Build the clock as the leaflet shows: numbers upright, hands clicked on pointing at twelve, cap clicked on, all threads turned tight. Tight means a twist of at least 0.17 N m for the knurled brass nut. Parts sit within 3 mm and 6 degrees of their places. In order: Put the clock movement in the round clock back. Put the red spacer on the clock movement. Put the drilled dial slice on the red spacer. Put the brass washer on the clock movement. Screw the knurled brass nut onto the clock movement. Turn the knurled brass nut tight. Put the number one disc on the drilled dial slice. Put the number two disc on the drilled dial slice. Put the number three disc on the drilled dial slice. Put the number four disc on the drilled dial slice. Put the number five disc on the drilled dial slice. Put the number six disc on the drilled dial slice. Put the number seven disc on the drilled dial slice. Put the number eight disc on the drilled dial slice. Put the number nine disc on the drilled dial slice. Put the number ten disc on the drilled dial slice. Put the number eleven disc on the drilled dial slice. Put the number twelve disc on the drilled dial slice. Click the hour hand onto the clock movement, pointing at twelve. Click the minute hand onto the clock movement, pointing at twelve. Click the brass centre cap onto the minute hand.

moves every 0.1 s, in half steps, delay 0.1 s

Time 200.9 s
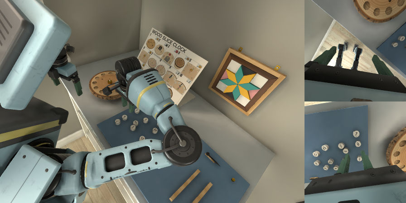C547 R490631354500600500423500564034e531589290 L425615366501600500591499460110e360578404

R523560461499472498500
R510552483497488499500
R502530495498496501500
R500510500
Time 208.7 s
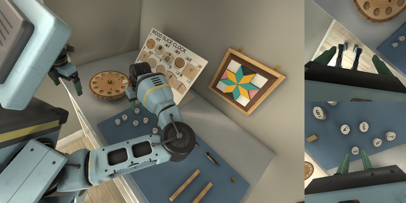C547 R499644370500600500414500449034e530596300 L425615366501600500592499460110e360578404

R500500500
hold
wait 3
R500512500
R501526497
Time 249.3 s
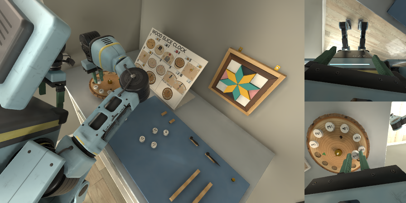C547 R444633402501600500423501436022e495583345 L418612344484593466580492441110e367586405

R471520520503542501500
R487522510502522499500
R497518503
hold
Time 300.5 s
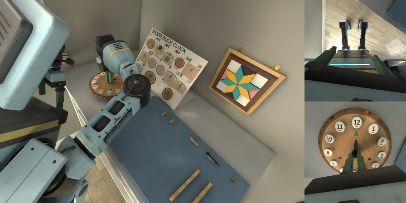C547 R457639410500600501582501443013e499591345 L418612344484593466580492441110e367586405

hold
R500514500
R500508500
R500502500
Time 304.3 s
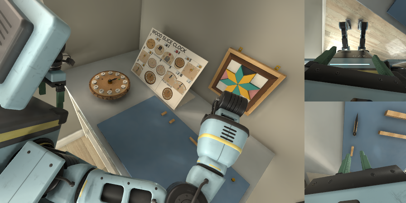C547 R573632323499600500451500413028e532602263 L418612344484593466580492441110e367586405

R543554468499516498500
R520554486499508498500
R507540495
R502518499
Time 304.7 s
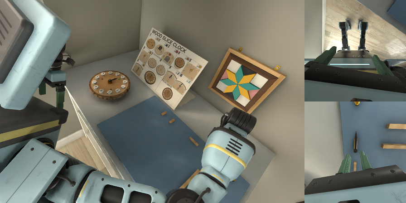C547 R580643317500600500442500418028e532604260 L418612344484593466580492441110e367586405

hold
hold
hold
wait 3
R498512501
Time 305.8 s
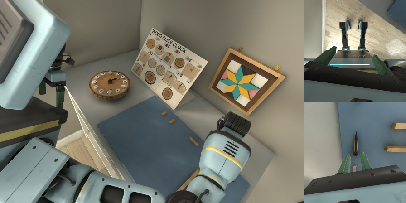C547 R580648317500600500443500418028e532605259 L418612344484593466580492441110e367585405

R500504500500500500472
hold
hold
hold
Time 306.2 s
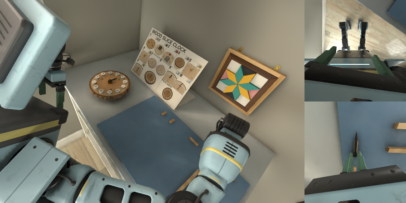C547 R580649317500600500443500418012e531606258 L418612344484593466580492441110e367585405

R500496500
R500482500
R498462501
R485432512500494500500
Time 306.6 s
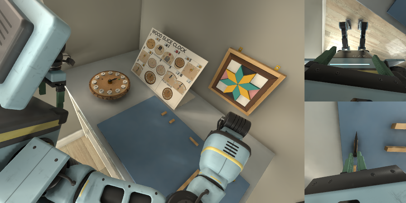C547 R580647317500600500443500418012e532605259 L418612344484593466580492441110e367586405

R467412526500488500500
R437430548500478500500
R411464568500468500500
R398486579498462501500
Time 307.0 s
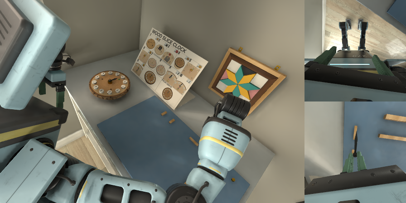C547 R570632325501600501454501411012e532603262 L418612344484593466580492441110e367585405

R394496581498462501500e502490533
R394500581501462502500e503488540
R394502581501462502500e504486548
R394502581501460502500e503488557
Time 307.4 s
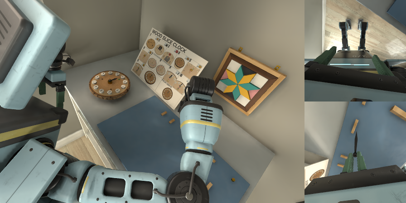C547 R547631342501600500480500402012e533601269 L418612344484593466580492441110e367585405

R393500583501460502500e501486568
R396502580501462502500e497486574
R396500580500462500500e493484585
R394500581500462500500e487486591
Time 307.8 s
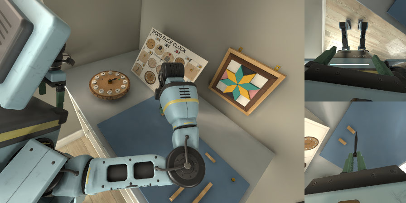C547 R524631360500600500510500401012e533598284 L418612344484593466580492441110e367585405

R395500582501462502500e481488594
R396500580501462502500e473486595
R396500580500462500500e465486598
R396500580500462500500e455488599
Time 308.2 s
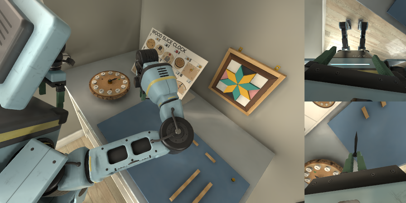C547 R501631377500600500538500408012e529594304 L418612344484593466580492441110e367585405

R396500580502462499500e446488599
R394500581502462499500e438488598
R396500580500462500500
R398500579501462502500
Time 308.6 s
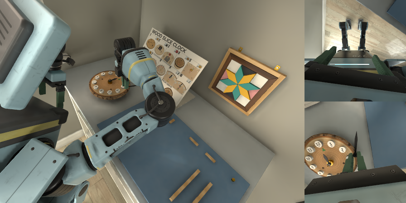C547 R478631395500600500563499422012e517592326 L418611344484593466580492441110e367585405

R403502575503464501500
R422504559502472499500
R447506540502482499500
R474504521503490501500
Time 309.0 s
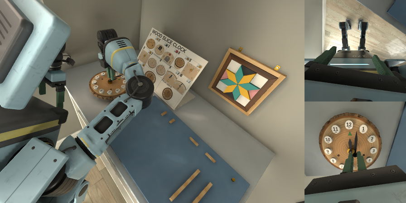C547 R459631409500600500580499440012e501591344 L418612344484593466580492441110e367585405

R494502507
R502500499500500500500
R502500499
hold
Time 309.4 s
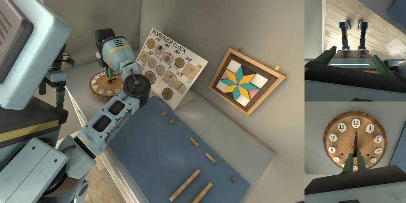C547 R458632410500600500581500442012e498591346 L418612344484593466580492441110e367585405

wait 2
R500502500500498500500
R500506500500496500500
R502514499
R502520499
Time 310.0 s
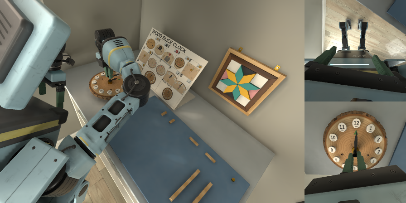C547 R457632411500600500582500443012e498592346 L418612344484593466580492441110e367585405

R500522500
R501528502
R501520502
R501522502
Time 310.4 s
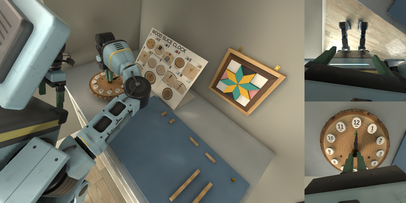C547 R457636410500600500582500443012e498594346 L418612344484593466580492441110e367585405

R503524501
hold
hold
hold
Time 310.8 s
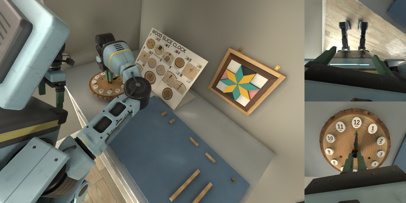C547 R457637410500600501582501443012e499594346 L418612344484593466580492441110e367585405

R501514502
R501508502
R501502502
R501498502
R501496502
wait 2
R500496500500500500512
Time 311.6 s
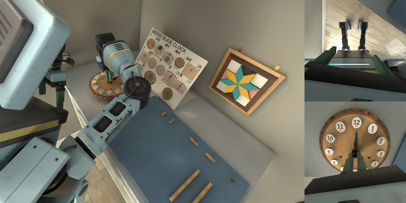C547 R457637410500600500582500443012e498594346 L418612344484593466580492441110e367585405

hold
hold
R500500500
R500492500
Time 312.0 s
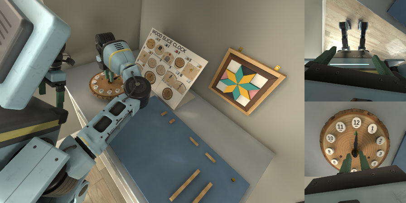C547 R458636410500600500582500443024e498594346 L418612344484593466580492441110e367585405

R500474500
R516464487500504500500
R548464459500510500500e545480461
R578476437500516500500e571486435
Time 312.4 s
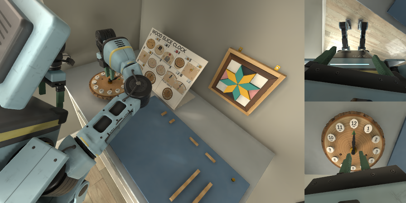C547 R460631408500600500581500442024e499592345 L418612344484593466580492441110e367585405

R593490425500518500500
R597498419500520500500
R600502415498522501500
R602502415498522501500
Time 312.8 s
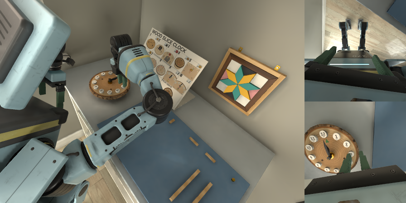C547 R480629392500600501572500430024e515591329 L418612344484593466580492441110e367585405

R601502417500520500500e554510397
R601502417500520500500e547508395
R600500415498522501500
R601500417498522501500
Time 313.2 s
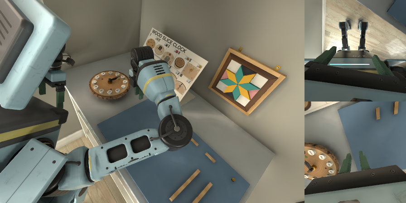C547 R502629374500600501560501420024e528594306 L418611344484593466580492441110e367585405

R601502417498520501500
R601502417500520500500
R600502415499520498500
R598502416499520498500
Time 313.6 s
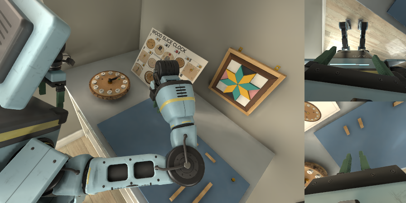C547 R524629355500600501547501411024e533598285 L418612344484593466580492441110e366585405

R599502418498522501500
R601500417500522500500
R601502417500520500500
R601502417499520498500
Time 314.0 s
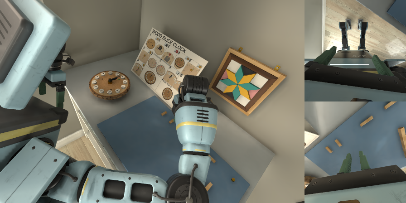C547 R546629337500600501532501405024e533602268 L418612344484593466580492441110e366585405

R601502417499522498500
R599502418500522500500
R599502418500520500500
R601502417499520498500
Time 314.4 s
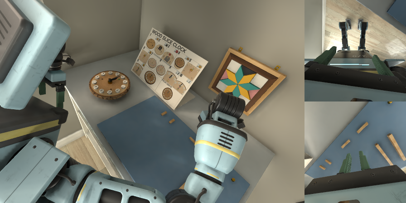C547 R568630319499600501516501401024e531604258 L418612344484593466580492441110e367585405

R601502417499520498500
R598506421499520498500
R595512424499520498500e505486524 Le499500498
R580528436499518498500
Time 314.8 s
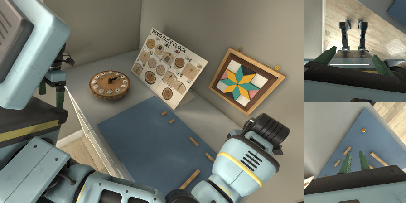C547 R590631301499600501501501400024e531604258 L418612344484593466580492441110e367585405

R558550456499512498500
R537562475499506498500
R520558490499504498500
R507542497
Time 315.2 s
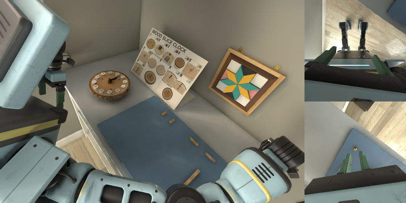C547 R601641292499600501493501400024e532603262 L418612344484593466580492441110e367585405

R502518499499500498500
hold
R501500502
hold
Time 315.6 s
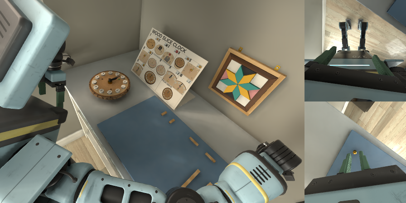C547 R601645292500600500493500400024e532604261 L418612344484593466580492441110e367585405

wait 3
R499508503
R497518503
R499526503
R500530500
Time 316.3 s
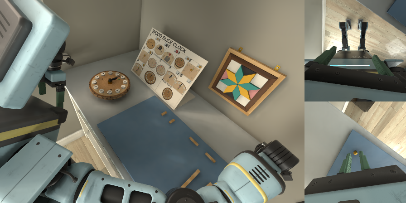C547 R601647292500600500493500400024e532605260 L418612344484593466580492441110e367585405

R500520500
R500506500500500500476
hold
hold
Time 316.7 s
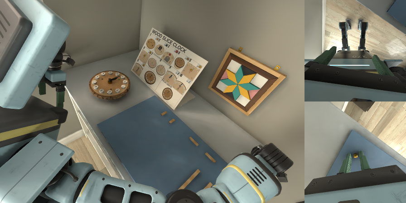C547 R601651292500600500493500400019e532606259 L418612344484593466580492441110e367585405

hold
R500498500
R500484500
R498462501
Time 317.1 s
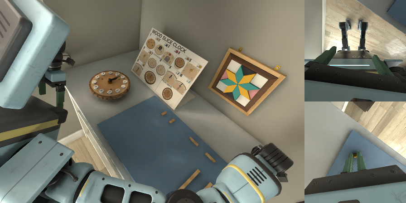C547 R601651292500600500493500400011e532606259 L418612344484593466580492441110e367585405

R488432509500498500500
R474412521500496500500
R448422542500492500500
R424448562498488501500
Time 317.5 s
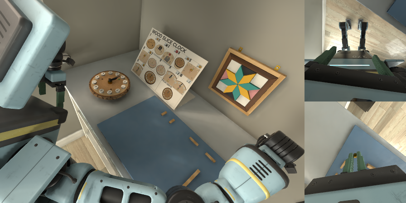C547 R597635296501600501495501400011e532603260 L418612344484593466580492441110e367585405

R409476575499486503500
R405494581501486502500
R402502579501486502500
R401502580501484502500
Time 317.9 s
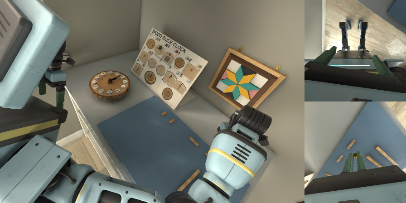C547 R578631312501600500505500400011e531604257 L418612344484593466580492441110e367585405

R401500582501484502500
R402502584501486502500
R402502584499486503500e508492538 Le499500498
R399502583499484503500e509492546
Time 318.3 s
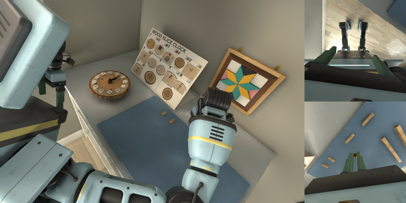C547 R554631331501600500517500402011e532603262 L418612344484593466580492441110e367585405

R401502582501484502500e509494556
R401502582501486502500e508494564
R401500582501486502500e505490571
R402500579501484502500e501490579
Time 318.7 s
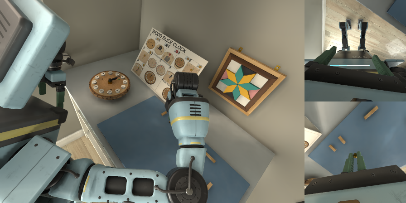C547 R535631347501600500527500404011e534602272 L418612344484593466580492441110e367586405

R403500581501484502500e497492585
R403500581500486500500e491490592
R403500581500486500500e484490596
R405500581500486500500e477478595
